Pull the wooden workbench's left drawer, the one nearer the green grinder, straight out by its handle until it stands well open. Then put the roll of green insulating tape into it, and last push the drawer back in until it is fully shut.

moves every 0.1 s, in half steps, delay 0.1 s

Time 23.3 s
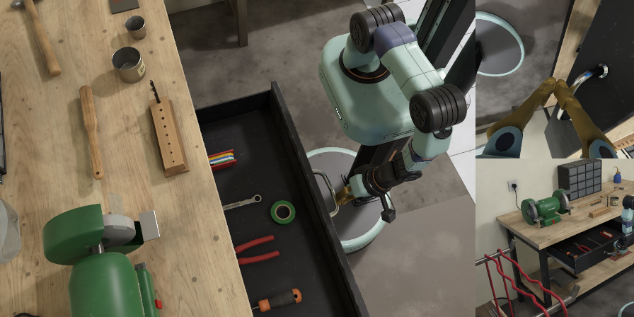C564 R550770351452588502414454477000e576668353

R387498470493498512500
R383498469493498512500
R383498469494498515500
R386498469492498517500
R387496467492498517500
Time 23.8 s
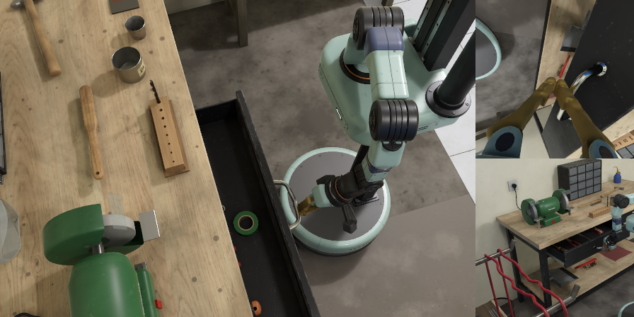C564 R523770343443582497420444477000e556671350

R387496467492498514500
R385496466492498514500
R389496468494498515500
R395494470494498515500
R415494476494498511500
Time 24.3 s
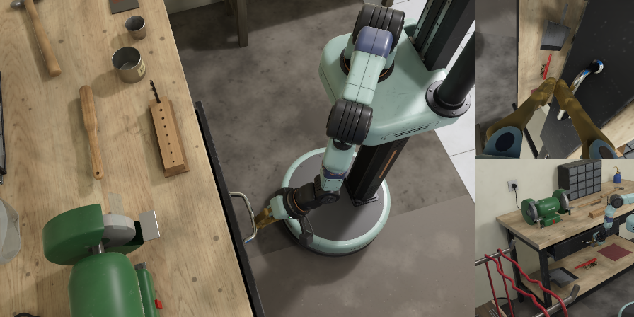C564 R496771336434575492428434480000e540678354

R438494483497500508500
R458494489
R467494490
R472494491
R476494492
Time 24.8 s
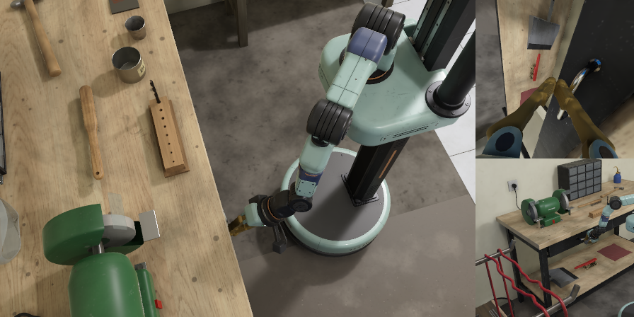C564 R481771332430571490431430481000e533683358

R485496496
hold
R494496498
hold
hold
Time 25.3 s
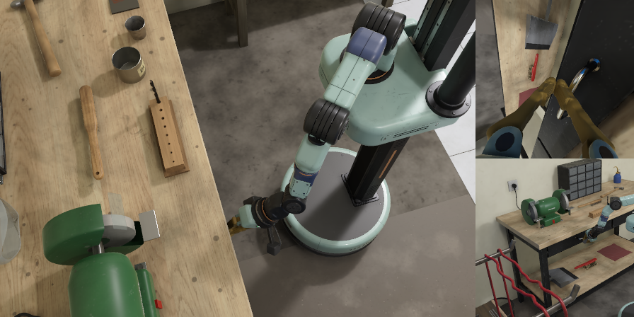C564 R478770331430571490432430481000e532684359

R519492504500498500510
R546484512500500500539
R573472523504502495500
R586456525509506492540
R588440526515508486540
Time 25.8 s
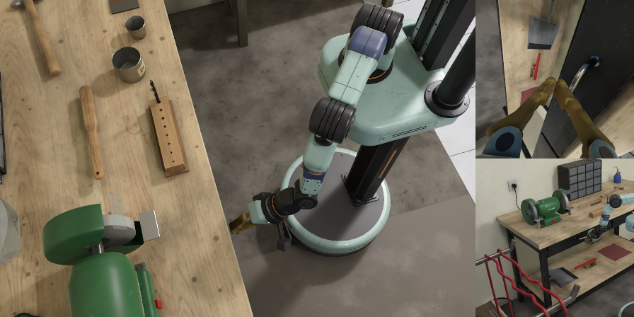C564 R486767333430571490431430481000e536678356

R581434526516510485540
R563444523515508486540
R547458518511506488540
R527478510508504493527
R512492504
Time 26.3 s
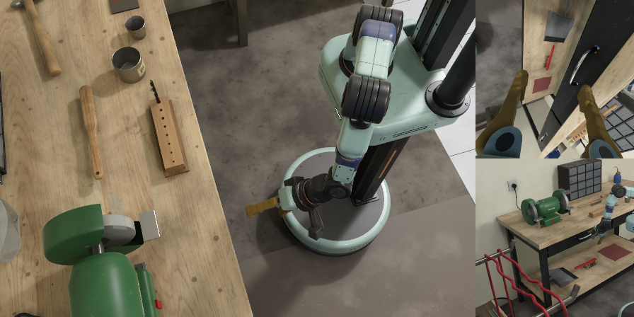C564 R503753338437578502424439478086e546659355

hold
hold
hold
hold
hold
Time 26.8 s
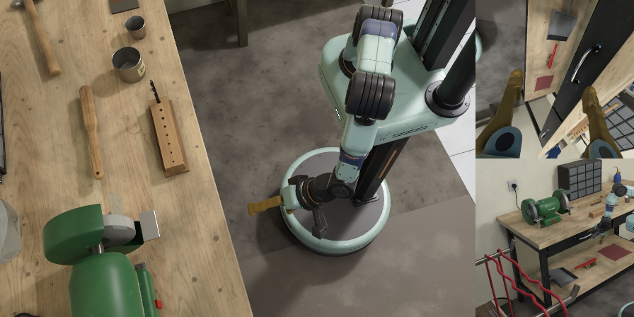C564 R506752339439579505422441478100e547657355

hold
hold
hold
hold
hold
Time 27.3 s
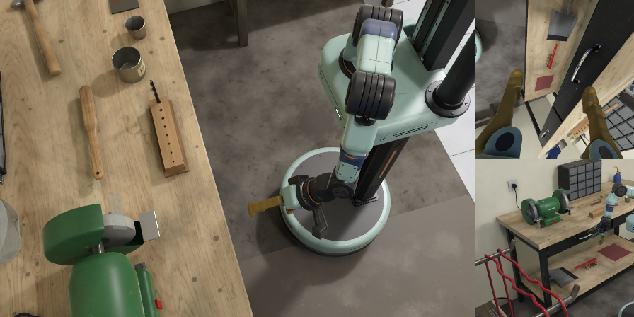C564 R506752339439579505422441478100e547657355

done
